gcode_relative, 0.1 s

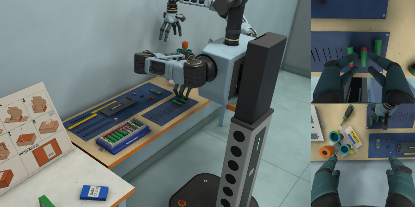R 512 -160 316, 0 0 -100, 0 100 0, 112, tips 19 -66 131, 19 66 131, -19 66 131, -19 -66 131. L 329 -63 49, 0 1 -100, 1 -100 -1, 22, tips 19 19 131, 19 -19 131, -19 -19 131, -19 19 131. Base. Camera -564 1216 901, 56 -66 -51, -75 -66 3

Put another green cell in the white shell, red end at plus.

T2 G91 G1 X0.0 Y0.0 Z0.0 A0.0 B0.0 C0.0 S21.8
